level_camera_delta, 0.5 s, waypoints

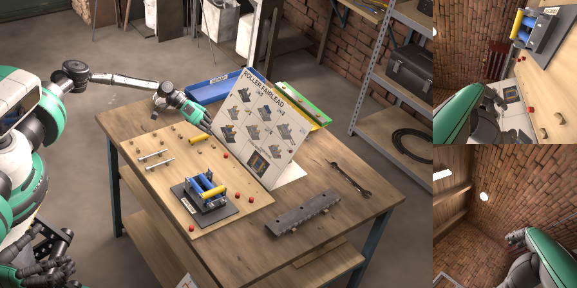R -254 843 634, 73 -12 68, 67 -11 -74, 96, tips 15 -12 123, 21 106 124, 4 106 125, -13 107 122, -28 104 102. L 65 1291 1548, 60 78 20, -54 20 82, 23, tips 15 -21 124, 15 -73 126, 7 -44 75, -10 -40 66, -22 -39 59. Base. Camera 1417, 5 66 75, 100 -8 0

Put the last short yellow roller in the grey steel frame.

L472548566500500500501t500500500i500500500r500500500l500500500 B500500500
